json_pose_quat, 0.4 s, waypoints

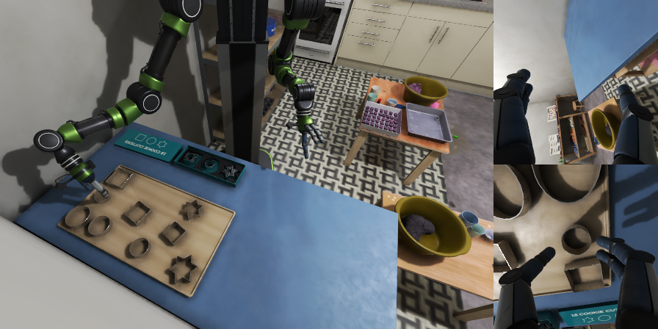R 556 -572 860, 0 1 -100, -54 -84 -1, 62, tips 0 -40 145, 12 39 147, -12 39 147. L 422 273 941, 94 14 -32, -31 -5 -95, 126, tips 0 75 145, 12 -74 147, -12 -74 147. Base. Camera 1058 -22 1612, -64 3 -77, 3 100 1
{"right": {"position": [0.556, -0.572, 0.860], "rotation": [0.004, -0.959, 0.284, 0.000], "gripper": 0.062, "thumb": [0.000, -0.040, 0.145], "index": [0.012, 0.039, 0.147], "middle": [-0.012, 0.039, 0.147]}, "left": {"position": [0.422, 0.273, 0.941], "rotation": [0.443, -0.615, 0.530, -0.381], "gripper": 0.126, "thumb": [0.000, 0.075, 0.145], "index": [0.012, -0.074, 0.147], "middle": [-0.012, -0.074, 0.147]}, "base": [0.000, 0.000, 0.000]}

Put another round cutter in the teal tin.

{"right": {"position": [0.558, -0.572, 0.832], "rotation": [0.001, -0.959, 0.284, 0.003]}}
